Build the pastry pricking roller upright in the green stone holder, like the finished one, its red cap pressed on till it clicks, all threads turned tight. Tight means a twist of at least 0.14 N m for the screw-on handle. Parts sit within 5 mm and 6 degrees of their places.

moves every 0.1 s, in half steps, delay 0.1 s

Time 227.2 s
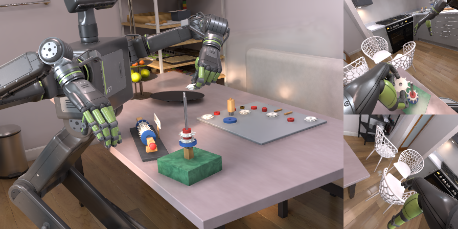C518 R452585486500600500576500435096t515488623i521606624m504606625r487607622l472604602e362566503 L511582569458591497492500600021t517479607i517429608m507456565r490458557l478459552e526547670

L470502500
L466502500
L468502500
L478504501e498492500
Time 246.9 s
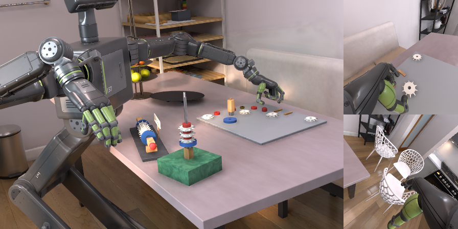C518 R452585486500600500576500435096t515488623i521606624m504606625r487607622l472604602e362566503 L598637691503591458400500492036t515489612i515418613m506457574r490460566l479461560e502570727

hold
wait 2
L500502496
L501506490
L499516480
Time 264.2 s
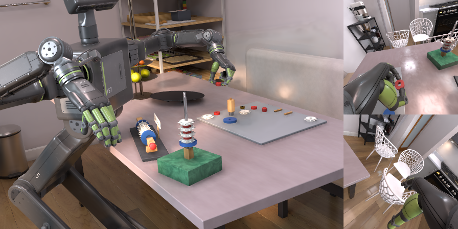C518 R451585487500600500576500435096t515488623i521606624m504606625r487607622l472604602e362566503 L537603652469591472432500573013t518473606i518435608m506455565r490458558l478459553e485567739

L463458381500528502500
L463458383500528500500e580466433
L463458383498528500500e579456421
L465458384498528500500
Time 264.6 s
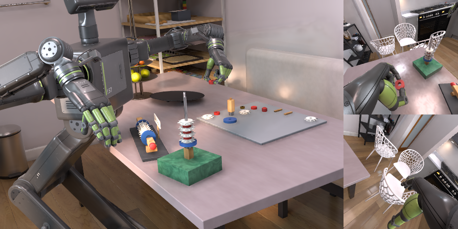C518 R452585486500600500576500435096t515488623i521606624m504606625r487607622l472604602e362566503 L529594628463591479449499586013t518473606i518435608m506455565r490458558l478459553e503564726

L463462385500528500500
L463460385498528500500
L461464383498528500500e555470385
L461468381498528500500e546470377
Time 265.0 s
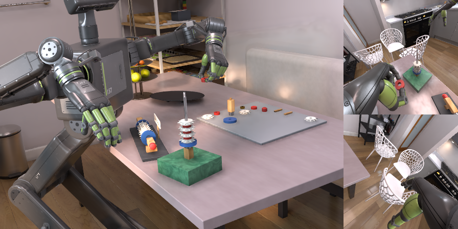C518 R452585486500600500576500435096t515488623i521606624m504606625r487607622l472604602e362566503 L520585600459591488471500596013t518473606i518435608m506455565r490458558l478459553e521555699

L463478385498528500500e536482376
L463490391498526500500e526494379
L470502412498516500500e514498405
L476506436
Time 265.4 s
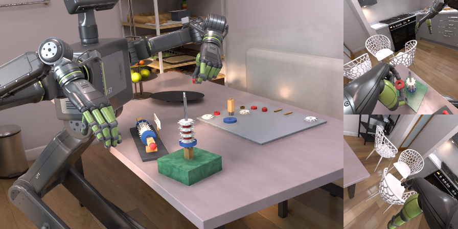C518 R452585486500600500576500435096t515488623i521606624m504606625r487607622l472604602e362566503 L512581578458591496489500599013t518473606i518435608m506455565r490458558l478459553e526553679

L486504467
L495502486
L500500496500500500500
hold
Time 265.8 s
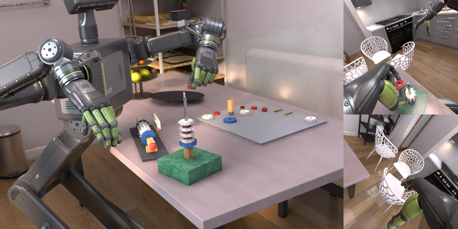C518 R452585486500600500576500435096t515488623i521606624m504606625r487607622l472604602e362566503 L509582568458591496491500600013t518473606i518435608m506455565r490458558l478459553e527553669

hold
hold
L498498504
hold
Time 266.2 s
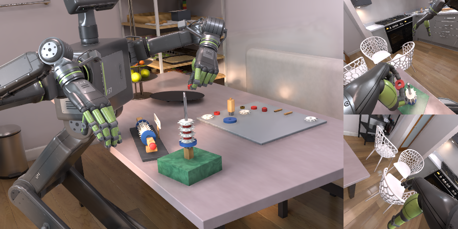C518 R452585486500600500576500436096t515488623i521606624m504606625r487607622l472604602e362566503 L509582568458591497492500600013t518473606i518435608m506455565r490458558l478459553e527553669

L498498504
L492500501
L482500501
L470502500
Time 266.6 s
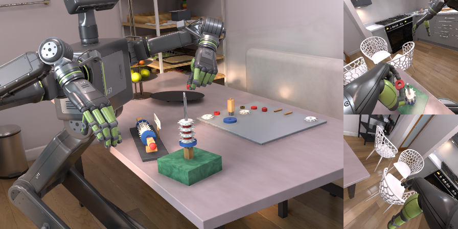C518 R452585486500600500576500435096t515488623i521606624m504606625r487607622l472604602e362566503 L508582568458591497492500600013t518473606i518435608m506455565r490458558l478459553e527553669

L468504502
L478508503
L492510501
L498516502
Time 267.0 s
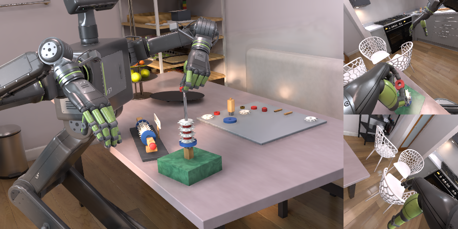C518 R451585486500600500576500435096t515488623i521606624m504606625r487607622l472604602e362566503 L502584568458591497492500600013t518473606i518435608m506455565r490458558l478459553e527552669

L500522502
L500526502
L500532502e502510502
L500542504e502514502
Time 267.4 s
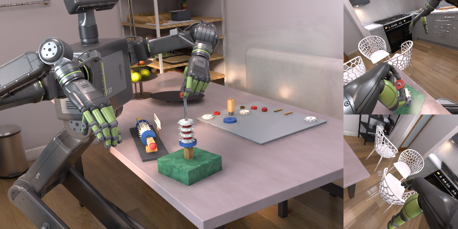C518 R452585486500600500576500436096t515488623i521606624m504606625r487607622l472604602e362566503 L502590568458591497492500600013t518473606i518435608m506455565r490458558l478459553e528555669

L500554504e502520500
L500564502e504534502
L500558502e504532502
L500542502e502520500
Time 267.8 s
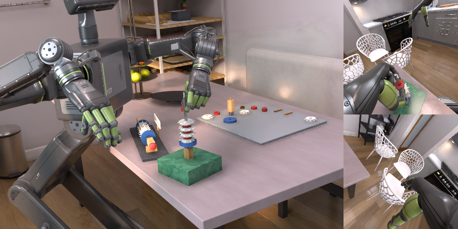C518 R452585486500600500576500436096t515488623i521606624m504606625r487607622l472604602e362566503 L502601568458591497492500600013t518473606i518435608m506455565r490458558l478459553e528559670

L500526502
L498516504
L498508502t500499500i500503499
L500506502t501500500i500501500
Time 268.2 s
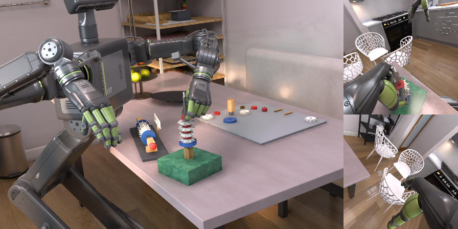C518 R452585486500600500576500435096t515488623i521606624m504606625r487607622l472604602e362566503 L502607568458591497492500600013t518473606i518435608m506455565r490458558l478459553e528563670

Lt500502500i500498500
Lt499505501i500496500
Lt498508501i499492499m500501502r500500502l500500502
Lt499505499i499494499m500501505l501502503
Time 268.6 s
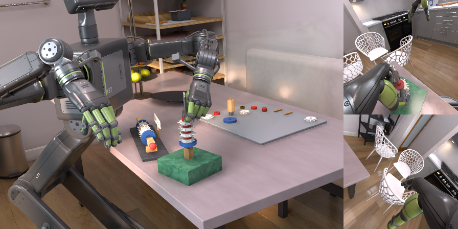C518 R452585486500600500576500435096t515488623i521606624m504606625r487607622l472604602e362566503 L502608568458591497492500600018t517476607i517431608m506455565r490458558l478459553e528563670

Lm500500506r500503504l501502503
Lt500499499m500500506r500502504l501501503
Lr500501505
L500498506i500501500m500500503l500500502
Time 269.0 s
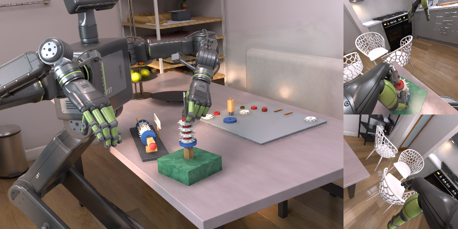C518 R452585486500600500576500436096t515488623i521606624m504606625r487607622l472604602e362566503 L502608568458591497492500600023t517479606i516426607m506456573r490460563l479461557e528563670

Lr500500502l500500502
Lr500500501
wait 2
L500494502
L502490502
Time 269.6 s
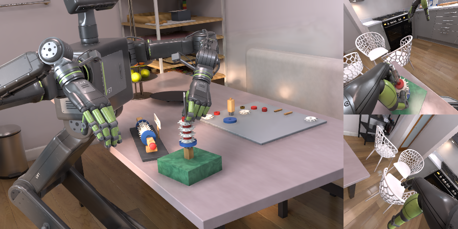C518 R452585486500600500576500436096t515488623i521606624m504606625r487607622l472604602e362566503 L502608568458591497492500600022t517479606i517427607m506456574r490460566l479461559e528563670

L516478503
L534470508
L559472524500506500500
L577484543500514500500
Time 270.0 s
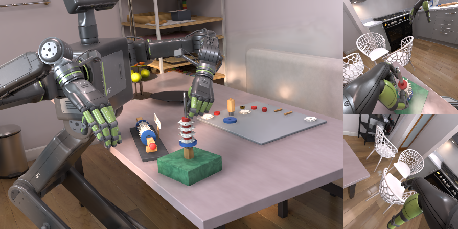C518 R452585486500600500576500435096t515488623i521606624m504606625r487607622l472604602e362566503 L506604569458591497492500600022t517479606i517427607m506456574r490460566l479461559e528562671

L565504582500528500500e495526544
L539520615500540500500t499505501i499494501e492532564
L520528632500546500500t498509505i498490506e487530571
Re500502500 L511530635500548500500e486524565
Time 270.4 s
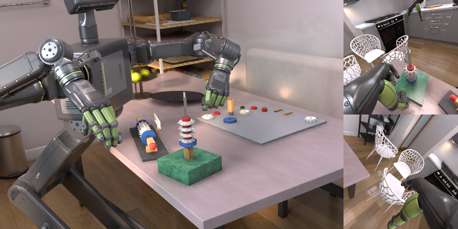C518 R452585486500600500576500436096t515488623i521606624m504606625r487607622l472604602e362566503 L519604585458591505510500599024t516480607i516426608m506456574r490460566l479461559e528568680

L507534635500550500500t499505504e484522559
L507534635500550500500e482520555
L509530635500548500500e481512553
L509534637502548500500e479512551
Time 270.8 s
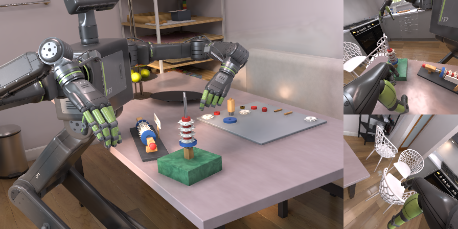C518 R452585486500600500576500436096t515488623i521606624m504606625r487607622l472604602e362566503 L522611614462591518544500590037t515488612i515417613m506456574r490460566l479461559e524573694

L509534639502548500500e477508551
L509534637502548500500e477506547
L509536637502548500500e473504548
L509538635502550500500e473504544
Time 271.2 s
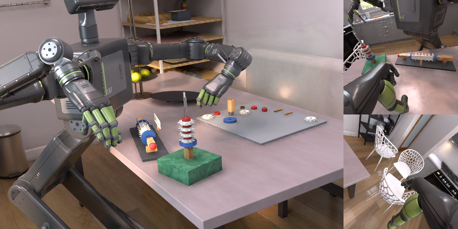C518 R452585486500600500576500435096t515488623i521606624m504606625r487607622l472604602e362566503 L525618643471591530572500569037t515488612i515417613m506456574r490460566l479461559e519574705

L510542633502550500500e473504540
L508548629502548500500e471492542
L508548621502544498500e474482538
L507546607500540498500e476486533
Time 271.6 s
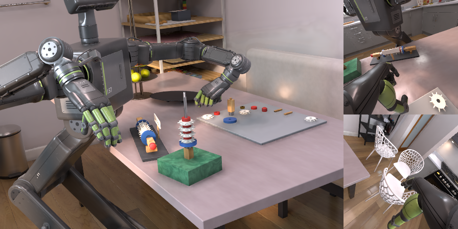C518 R452585486500600500576500435096t515488623i521606624m504606625r487607622l472604602e362566503 L527627671482591538591501540037t515488612i515417613m506456574r490460566l479461559e513575715

L505538582500528500500e480494525
L504528558502516500500
L504516532
L503506516
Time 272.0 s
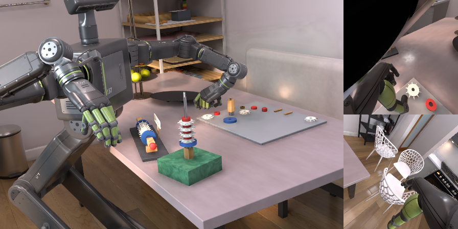C518 R451585486500600500576500435096t515488623i521606624m504606625r487607622l472604602e362566503 L529635689491591541598501521037t515488612i515417613m506456574r490460566l479461559e509573721

hold
hold
L500500500
hold
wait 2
